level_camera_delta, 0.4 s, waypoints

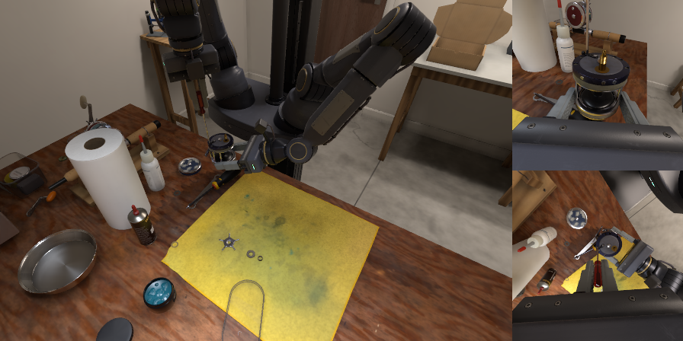R -133 348 600, 7 100 -2, 93 -5 37, 11. L -89 521 606, -91 34 25, 27 0 96, 69. Base. Camera 594, 0 69 73, 100 0 0

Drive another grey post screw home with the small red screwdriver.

R499500498493389503489 L500499500500500501490 B500500500
